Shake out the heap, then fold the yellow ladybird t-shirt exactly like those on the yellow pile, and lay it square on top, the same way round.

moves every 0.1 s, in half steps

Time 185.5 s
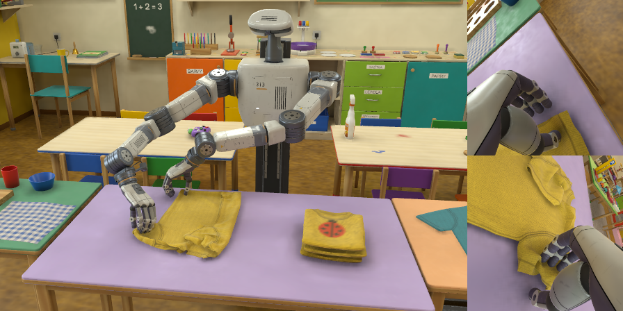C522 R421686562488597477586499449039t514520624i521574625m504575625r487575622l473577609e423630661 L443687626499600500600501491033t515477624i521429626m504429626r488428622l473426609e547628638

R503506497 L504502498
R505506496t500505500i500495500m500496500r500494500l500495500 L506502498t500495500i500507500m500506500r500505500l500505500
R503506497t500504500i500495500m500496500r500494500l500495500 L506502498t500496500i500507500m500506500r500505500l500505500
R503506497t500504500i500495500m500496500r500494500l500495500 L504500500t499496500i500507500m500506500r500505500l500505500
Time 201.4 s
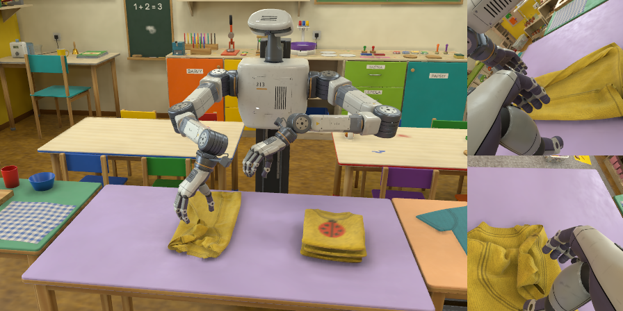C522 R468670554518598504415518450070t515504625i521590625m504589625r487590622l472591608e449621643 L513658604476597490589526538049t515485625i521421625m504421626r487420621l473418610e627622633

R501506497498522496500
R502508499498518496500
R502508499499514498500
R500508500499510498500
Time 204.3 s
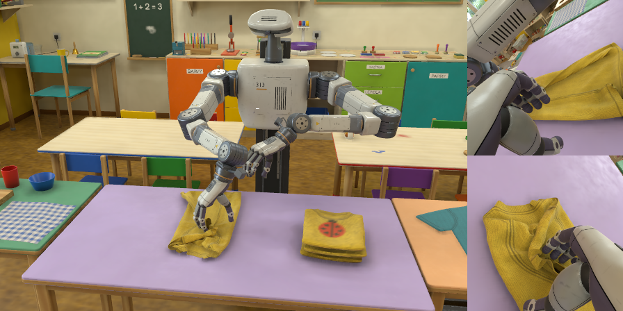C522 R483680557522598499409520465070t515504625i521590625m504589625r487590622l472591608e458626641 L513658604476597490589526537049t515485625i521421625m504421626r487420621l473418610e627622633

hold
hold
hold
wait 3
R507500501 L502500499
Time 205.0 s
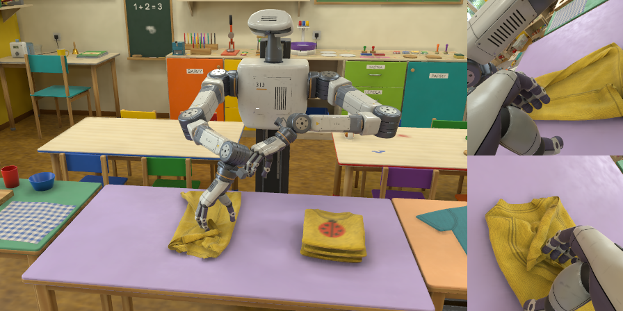C522 R484680557522598499409520465070t515504625i521590625m504589625r487590622l472591608e458626641 L513658604476597490589526537049t515485625i521421625m504421626r487420621l473418610e627622633

R514500503 L501498497500498500500
R525500507 L503498497500496500500
R529500507 L505496496500496500500
R536500509 L508496494498494501500
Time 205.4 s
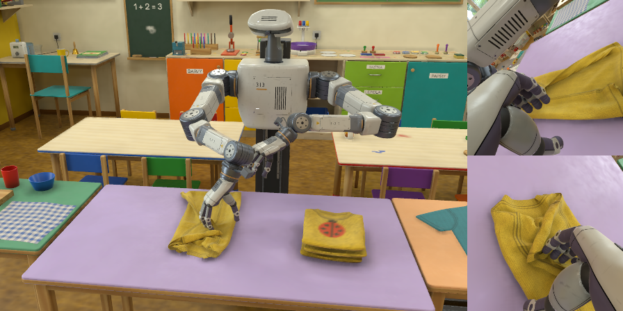C522 R488680558522598499409520465070t515504625i521590625m504589625r487590622l472591608e460627641 L514658604476597490588526539049t515485625i521421625m504421626r487420621l473418610e628622634

R536496509 L512494493498494501500
R531482507 L517492493500492500500
R524464505 L520490491500488500500
R519448503 L523488493500488500500
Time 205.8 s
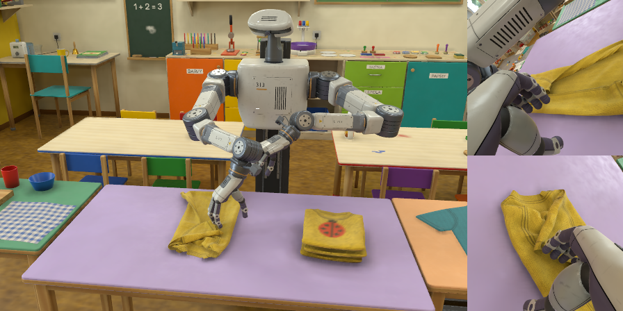C522 R494678559522598499409520465070t515504625i521590625m504589625r487590622l472591608e462626640 L516656602477597488586526543049t515485625i521421625m504421626r487420621l473418610e630622635

R514444503 L525488492500488500500
R507460506 L524488490500488500500
R502480510e487486501 L520488491500488500500
R496492512 L520490491500488500500
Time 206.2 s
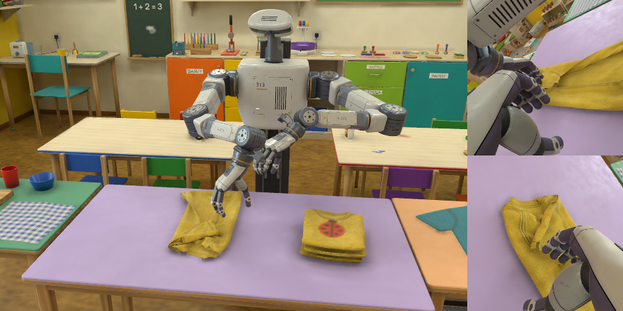C522 R496669561522598499409520465070t515504625i521590625m504589625r487590622l472591608e462622639 L522654600478596486582526551049t515485625i521421625m504421626r487420621l473418610e633621636

R494494516 L520490490500488500500
R491496521501500502500 L520492490500488500500
R490496522 L520492490500488500500e510486504
R489496524499500503500 L520492490500488500500e510486504
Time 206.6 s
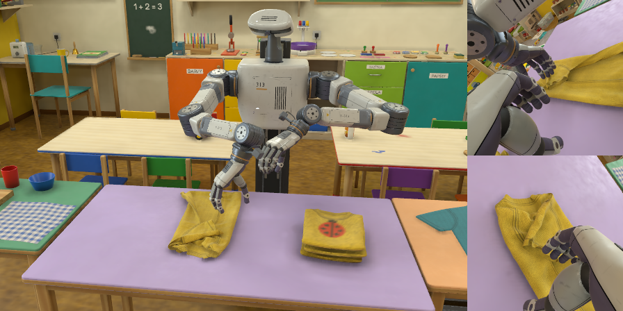C522 R495667564521598499409519464070t515504625i521590625m504589625r487590622l472591608e457622640 L526652598479596484577526558049t515485625i521421625m504421626r487420621l473418610e636620638

R486496528499500503500 L520490490499488498500e510490504
R483496531500500504500 L518492490501490497500e506500504
R480496535 L518492490502490499500e506496504
R477498538500500504500 L517492489500488500500
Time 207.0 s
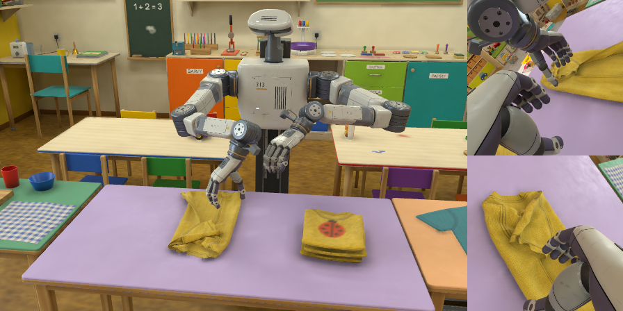C522 R491666570519598498408517465070t515504625i521590625m504589625r487590622l472591608e451623643 L530650596481597483572526564049t515485625i521421625m504421626r487420621l473418610e637619639

R475498543 L517492489500488500500
R473496544500500504500 L517492489500490500500
R470496547500500504500e452492520 L517492489500490500500
R467498551500500504500e445476523 L517492489500490500500
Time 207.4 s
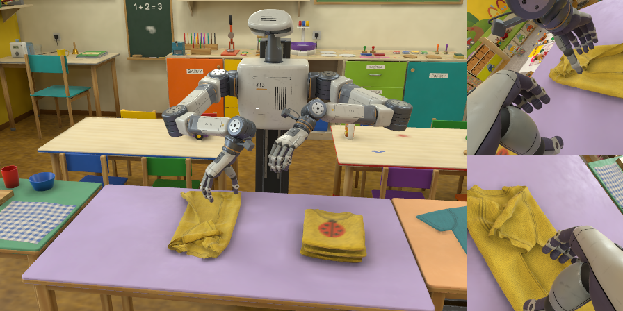C522 R486666579516599497408514464070t515504625i521590625m504589625r487590622l472591608e441624647 L533649593482597481567526570049t515485625i521421625m504421626r487420621l473418610e639618639

R463498552500498504500e441462525 L515492489500488500500
R459498556500498506500e442454527 L514494488500488500500
R456498560500500506500e441452531 L514496488500490500500
R455498562499500507500e443452535 L514494488500490500500
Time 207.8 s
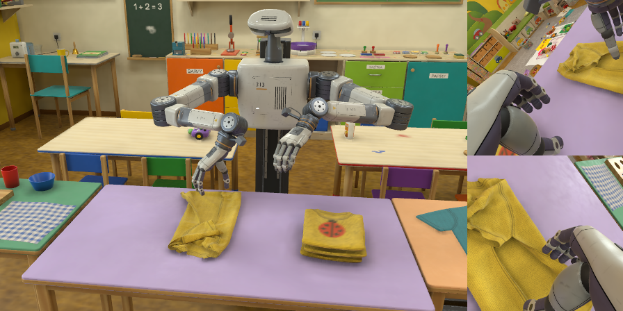C522 R477666591512599497407510464070t515504625i521590625m504589625r487590622l472591608e429616652 L536647591484597480561526575049t515485625i521421625m504421626r487420621l473418610e640617640

R451498564499500507500e445450538 L514494488500490500500
R446498568500500506500e443464546 L514496488499490498500
R442498570500500506500e444482552 L514496486499490498500
R445500566499500507500 L510496487500492500500
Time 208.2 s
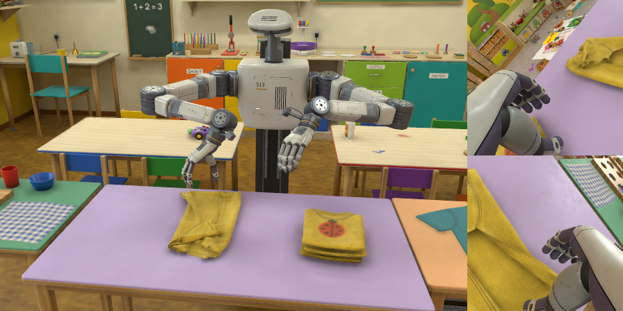C522 R466665605507600495407505464070t515504625i521590625m504589625r487590622l472591608e418609662 L539646588486597479556526579049t515485625i521421625m504421626r487420621l473418610e640617640

R449500560499500507500 L509496490500492500500
R457500553500500506500 L507500491500494500500
R464500543 L505500491500494500500
R473500533502500504500 L504500494
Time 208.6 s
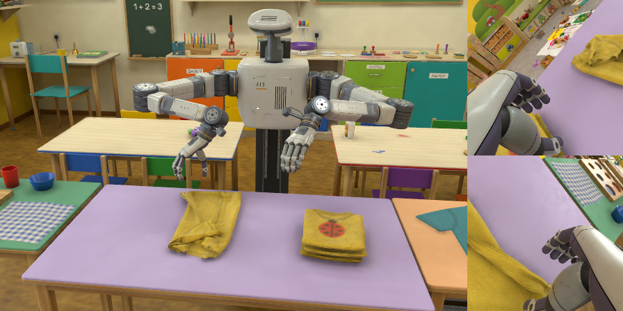C522 R457665616503600494407501463070t515504625i521590625m504589625r487590622l472591608e409609671 L541646586486597478552526581049t515485625i521421625m504421626r487420621l473418610e640617640

R481502523 L503498497
R489500511
hold
hold
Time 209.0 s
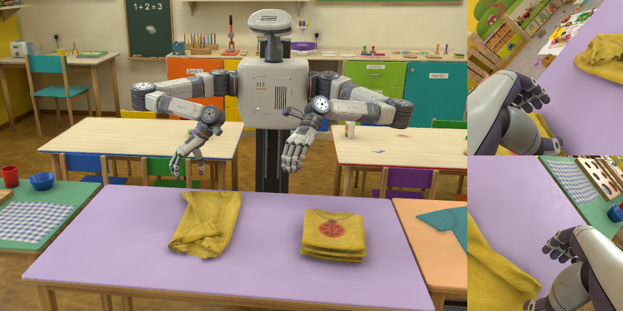C522 R454665619502600495407500464070t515504625i521590625m504589625r487590622l472591608e407609674 L541646586486597478552526582049t515485625i521421625m504421626r487420621l473418610e640617640

hold
R498504501501502497500
R493508503501502493500
R487514505504504488500
R486518508504506483500
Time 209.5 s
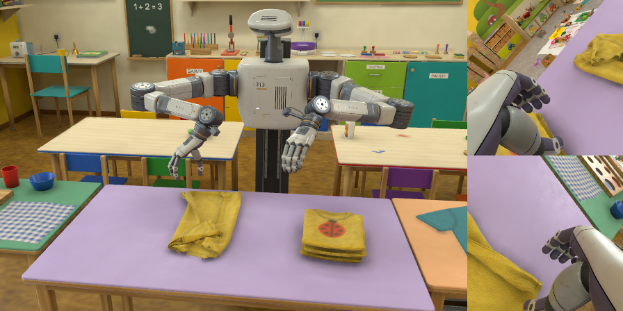C522 R454666619505600496407503465070t515504625i521590625m504589625r487590622l472591608e406610676 L541646586486597478552526582049t515485625i521421625m504421626r487420621l473418610e640617640

R484524509505506481500
R482528510506506478500
R483532507505506481500
R488534507505504485500
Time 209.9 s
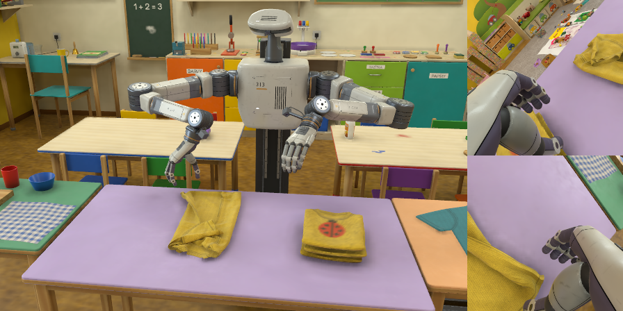C522 R451672621520598499407519470070t515504625i521590625m504589625r487590622l472591608e402612683 L541646586486597478552526582049t515485625i521421625m504421626r487420621l473418610e640617640

R493534505502502490500e495506513
R497536503e498504505
R501538502
R505538502
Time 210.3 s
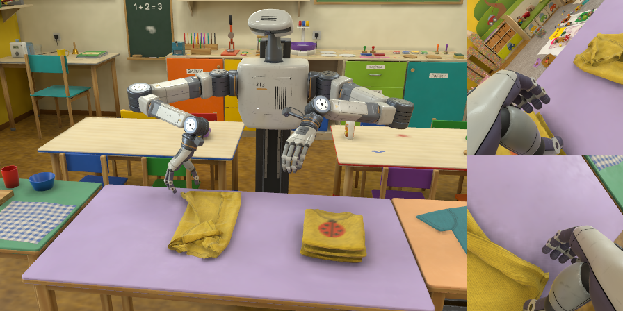C522 R450680622524597500407523471070t515504625i521590625m504589625r487590622l472591608e401613685 L541646586486597478552526582049t515485625i521421625m504421626r487420621l473418610e640617640

R509528501
R514514498
R525502498500502500500
R534496499
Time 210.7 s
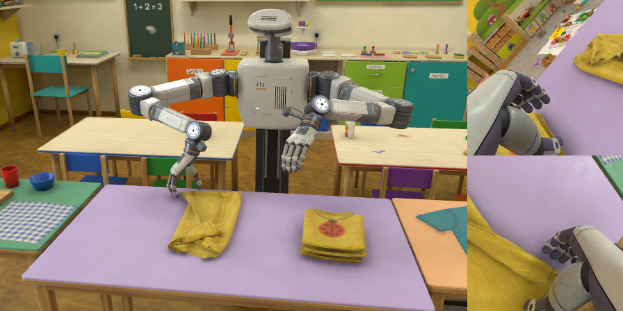C522 R452684622524597500407523471070t515504625i521590625m504589625r487590622l472591608e403615682 L541646586487597478552526582049t515485625i521421625m504421626r487420621l473418610e640617640

R539494499
R539492499
R536490498
R534488499
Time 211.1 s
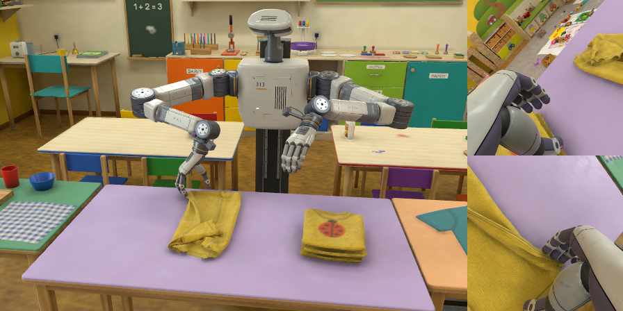C522 R461682622524597500407523471070t515504625i521590625m504589625r487590622l472591608e406616677 L541646586487597478552526582049t515485625i521421625m504421626r487420621l473418610e640617640

R534490499
R534494499
R534496499e519498473
R533498501e516496476
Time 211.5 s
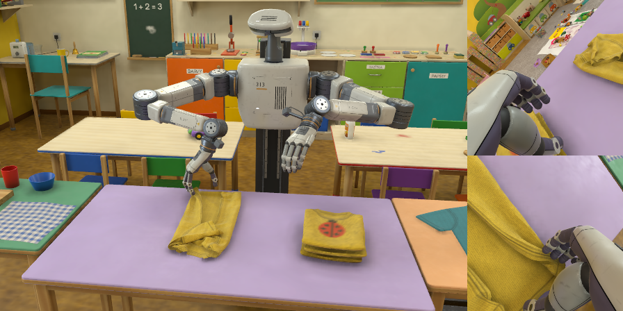C522 R468680621524597500407523471070t515504625i521590625m504589625r487590622l472591608e410616672 L541646586487597478552526582049t515485625i521421625m504421626r487420621l473418610e640617640

R530498500
R524500501 L500500500
R518502501
R513500499
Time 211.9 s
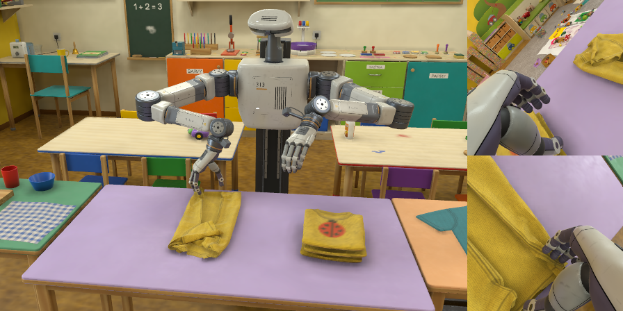C522 R473680621524597500407523471070t515504625i521590625m504589625r487590622l472591608e413617668 L541646586487597478552526582049t515485625i521421625m504421626r487420621l473418610e640617640

R508500499
hold
hold
hold
R505500502
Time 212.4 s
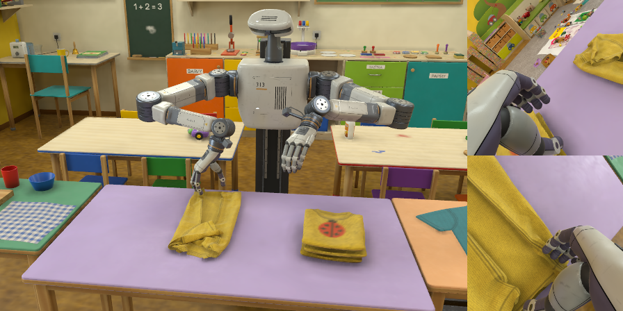C522 R474680621524597500407523471070t515504625i521590625m504589625r487590622l472591608e413617667 L541646586487597478552526582049t515485625i521421625m504421626r487420621l473418610e640617640

R514500503
R523502503
R528502504
R529502503
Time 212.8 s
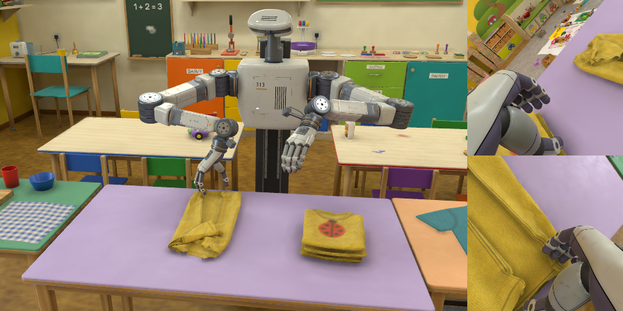C522 R478681622524597500407523471070t515504625i521590625m504589625r487590622l472591608e416618664 L541646586487597478552526582049t515485625i521421625m504421626r487420621l473418610e640617640

R529502501
R528502499
R528502499
R523500499
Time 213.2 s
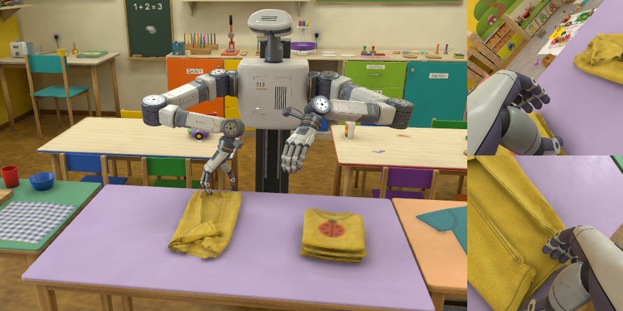C522 R483681622524597500407523471070t515504625i521590625m504589625r487590622l472591608e420619661 L541646586487597478552526582049t515485625i521421625m504421626r487420621l473418610e640617640

R519500499
R511502500
R504502500
hold
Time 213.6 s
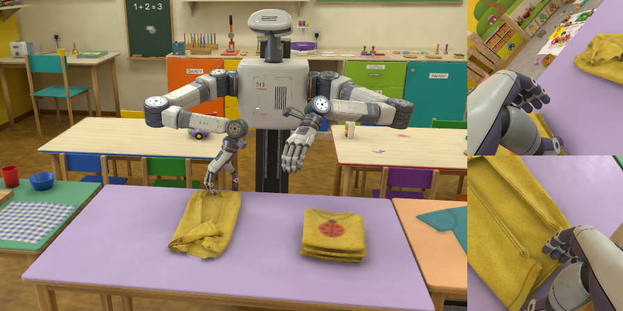C522 R486681622524597500407523471070t515504625i521590625m504589625r487590622l472591608e422620659 L541646586487597478552526582049t515485625i521421625m504421626r487420621l473418610e640617640

hold
R497494499
R495488498
R490482498e491480504
R485480495e488482507
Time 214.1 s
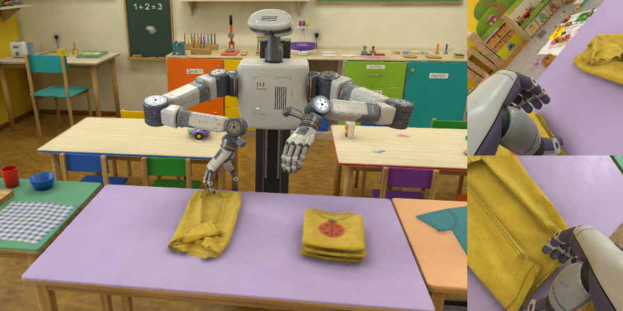C522 R485679622524597500407523471070t515504625i521590625m504589625r487590622l472591608e421618659 L541646586486597478552526582049t515485625i521421625m504421626r487420621l473418610e640617640

R477486497e482486514
R471494497
R464500498
R458502498
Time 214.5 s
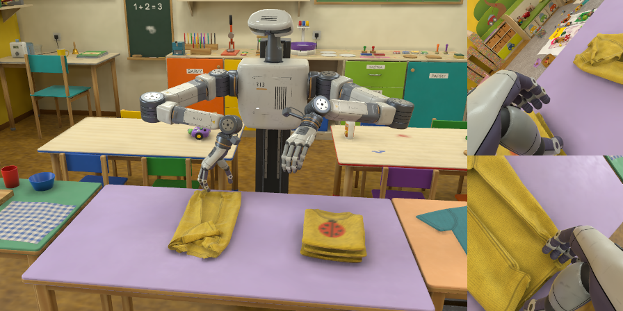C522 R480677621524597500407523471070t515504625i521590625m504589625r487590622l472591608e417616663 L541646586486597478552526582049t515485625i521421625m504421626r487420621l473418610e640617640

R456502499
R459502500
R468502501
R475504502
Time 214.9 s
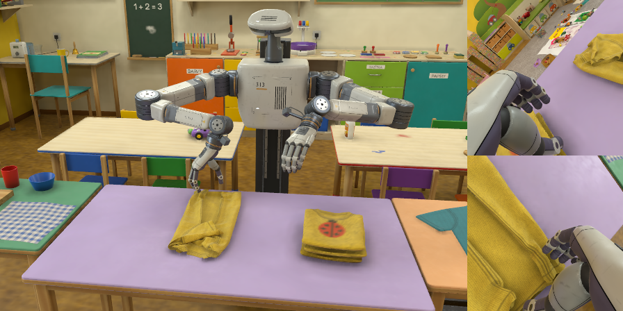C522 R472678621525597500407524471070t515504625i521590625m504589625r487590622l472591608e412616669 L541646586486597478552526582049t515485625i521421625m504421626r487420621l473418610e640617640

R485516500
R491528499
R502524499
R511512500
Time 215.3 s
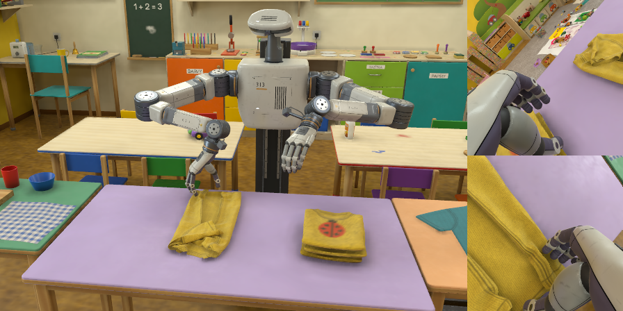C522 R469682621524597500407523471070t515504625i521590625m504589625r487590622l472591608e411617670 L541646586487597478552526582049t515485625i521421625m504421626r487420621l473418610e640617640

R525502498
R533500497
R532500498e519500477
R523502499e513500484
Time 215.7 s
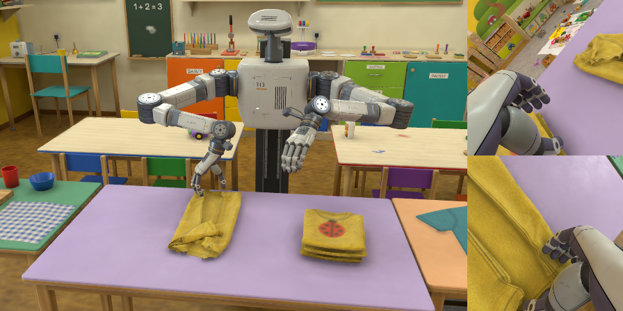C522 R475682620524597500407523471070t515504625i521590625m504589625r487590622l472591608e415618666 L541646586487597478552526582049t515485625i521421625m504421626r487420621l473418610e640617640

R513500499e507498491
hold
hold
hold
R508500499
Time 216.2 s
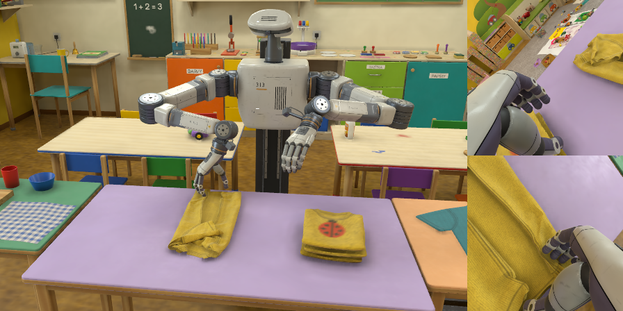C522 R477682620524597500407523471070t515504625i521590625m504589625r487590622l472591608e416618665 L541646586487597478552526582049t515485625i521421625m504421626r487420621l473418610e640617640

R516500498
R523500499
R523500499
R517496499
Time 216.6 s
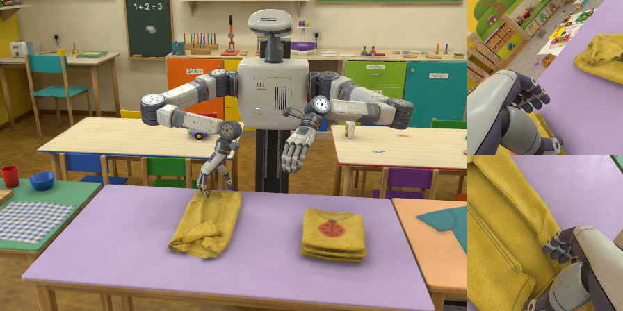C522 R480682620524597500407523471070t515504625i521590625m504589625r487590622l472591608e418619662 L541646586487597478552526582049t515485625i521421625m504421626r487420621l473418610e640617640

R513490499
R508482499
R506474500
R504472498
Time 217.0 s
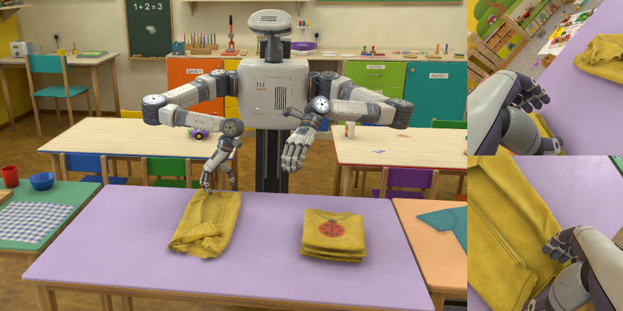C522 R482679620524597500407523471070t515504625i521590625m504589625r487590622l472591608e420618661 L541646586487597478552526582049t515485625i521421625m504421626r487420621l473418610e640617640

R502476499
R502486499
hold
hold
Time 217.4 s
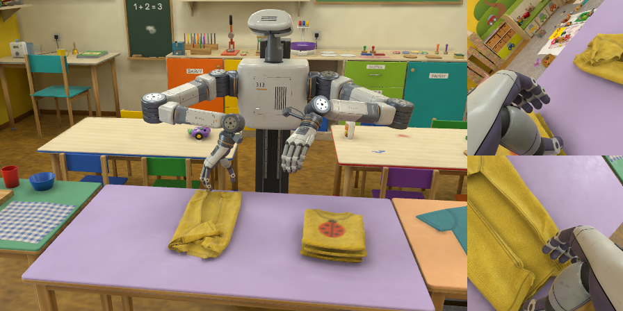C522 R483675620524597500407523471070t515504625i521590625m504589625r487590622l472591608e420617660 L541646586487597478552526582049t515485625i521421625m504421626r487420621l473418610e640617640

hold
R496498502500496500500t500509499i500488500m500489500r500490500l500487501 L498500501t500497499i500501500m500501499r500504500l500504500
R492496501498494501500t500511499i500487500m500488500r500489500 L497502503t501488498i500506500m500504499
R486494502498490501500t500511500i500489500m500489500r500489500l500494500 L492504508502500499500t500496500i500502500m500502500
R482492503497486503500t500504500l500498500 L489506511504500500500t501487498i500508499m500505499
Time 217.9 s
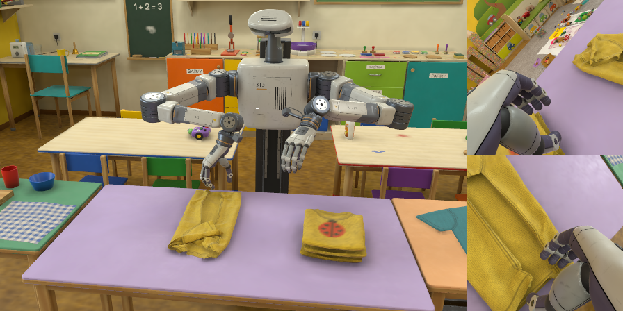C522 R481675620524597500408523468048t515514624i521577625m504578625r487579622l472579609e418616662 L540646587487597478552525582038t515478624i521425625m504424625r487424621l473422610e639617640

R477490503497480503500t500503500r500497500 L486506512504500500500t500504500i501500500m500501500
R476488504497476503500t500499500e474482526 L485508515504500500500i500499500
R471486503496474506500t500506500i500496500m500498500e471478529 L480510519506500500500t499507501m500499501
R470486506494472507500t500502500i500499500m500499500 L479510522506500500500
